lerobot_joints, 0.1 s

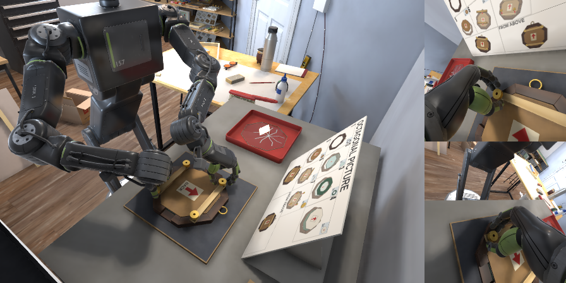R joints 61 35 -61 72 100 -106 -107, 453 -202 55, 0 1 -100, -80 60 1, 28, tips 15 25 125, 24 68 125, 6 68 125, -10 40 66, -22 39 60. L joints 73 -13 -85 46 38 -99 112, 575 -41 55, 0 0 -100, -59 -81 0, 29, tips 15 -25 124, 24 -69 126, 7 -69 125, -10 -40 66, -22 -39 59. Torso joints 461. Base. Camera 879 -453 632, -50 59 -64, 74 67 4
{"right_j1.pos": 60.8, "right_j2.pos": 34.7, "right_j3.pos": -60.8, "right_j4.pos": 72.2, "right_j5.pos": 99.5, "right_j6.pos": -105.8, "right_j7.pos": -106.8, "right_grip.pos": 29, "right_thumb_x.pos": 15.3, "right_thumb_y.pos": 25.1, "right_thumb_z.pos": 124.5, "right_index_x.pos": 23.9, "right_index_y.pos": 68.4, "right_index_z.pos": 125.5, "right_middle_x.pos": 6.1, "right_middle_y.pos": 68.4, "right_middle_z.pos": 125.5, "right_ring_x.pos": -9.9, "right_ring_y.pos": 39.9, "right_ring_z.pos": 66.1, "right_little_x.pos": -21.5, "right_little_y.pos": 38.8, "right_little_z.pos": 59.6, "left_j1.pos": 73.4, "left_j2.pos": -13.3, "left_j3.pos": -85.1, "left_j4.pos": 45.8, "left_j5.pos": 38.3, "left_j6.pos": -99.3, "left_j7.pos": 111.9, "left_grip.pos": 30, "left_thumb_x.pos": 14.9, "left_thumb_y.pos": -25.2, "left_thumb_z.pos": 124.2, "left_index_x.pos": 24.2, "left_index_y.pos": -68.8, "left_index_z.pos": 125.7, "left_middle_x.pos": 6.8, "left_middle_y.pos": -68.7, "left_middle_z.pos": 125.4, "left_ring_x.pos": -9.6, "left_ring_y.pos": -39.8, "left_ring_z.pos": 66.3, "left_little_x.pos": -21.6, "left_little_y.pos": -39.4, "left_little_z.pos": 59.1, "t1.pos": 461.3, "forward.pos": 0.0, "left.pos": 0.0, "turn_left.pos": 0.0}

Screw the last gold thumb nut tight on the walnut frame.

{"right_j1.pos": 60.9, "right_j2.pos": 34.6, "right_j3.pos": -61.0, "right_j4.pos": 72.1, "right_j5.pos": 99.2, "right_j6.pos": -106.0, "right_j7.pos": -106.7, "right_grip.pos": 30, "right_thumb_x.pos": 15.5, "right_thumb_y.pos": 24.1, "right_thumb_z.pos": 124.7, "right_index_x.pos": 23.9, "right_index_y.pos": 68.4, "right_index_z.pos": 125.5, "right_middle_x.pos": 6.1, "right_middle_y.pos": 69.0, "right_middle_z.pos": 125.5, "right_ring_x.pos": -9.9, "right_ring_y.pos": 39.8, "right_ring_z.pos": 66.1, "right_little_x.pos": -21.3, "right_little_y.pos": 38.8, "right_little_z.pos": 59.7, "left_j1.pos": 73.5, "left_j2.pos": -13.6, "left_j3.pos": -85.2, "left_j4.pos": 45.3, "left_j5.pos": 38.4, "left_j6.pos": -99.3, "left_j7.pos": 111.7, "left_grip.pos": 30, "left_thumb_x.pos": 14.8, "left_thumb_y.pos": -24.8, "left_thumb_z.pos": 124.1, "left_index_x.pos": 24.2, "left_index_y.pos": -68.8, "left_index_z.pos": 125.7, "left_middle_x.pos": 6.7, "left_middle_y.pos": -69.2, "left_middle_z.pos": 125.4, "left_ring_x.pos": -9.6, "left_ring_y.pos": -39.8, "left_ring_z.pos": 66.5, "left_little_x.pos": -21.4, "left_little_y.pos": -39.4, "left_little_z.pos": 58.4, "t1.pos": 461.3, "forward.pos": 0.0, "left.pos": 0.0, "turn_left.pos": 0.0}
